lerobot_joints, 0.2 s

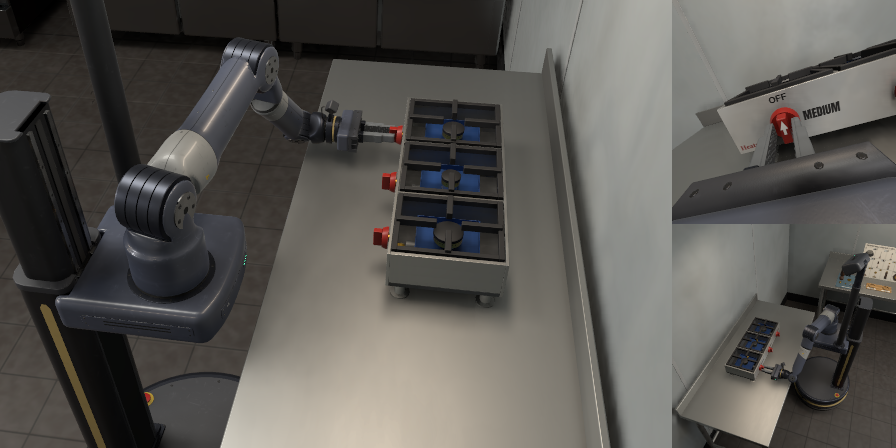R joints -76 83 56 -101 80 -40, 421 543 77, 100 1 0, 1 -100 0, 24. Torso joints 580. Base. Camera 516 -899 1095, -12 73 -67, 99 15 0
{"j1.pos": -75.7, "j2.pos": 82.8, "j3.pos": 55.9, "j4.pos": -101.3, "j5.pos": 80.2, "j6.pos": -39.9, "grip.pos": 22, "t1.pos": 580.2, "forward.pos": 0.0, "left.pos": 0.0, "turn_left.pos": 0.0}

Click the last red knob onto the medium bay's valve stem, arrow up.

{"j1.pos": -75.6, "j2.pos": 82.8, "j3.pos": 55.9, "j4.pos": -101.2, "j5.pos": 80.2, "j6.pos": -39.9, "grip.pos": 22, "t1.pos": 580.2, "forward.pos": 0.2, "left.pos": 0.0, "turn_left.pos": 0.0}
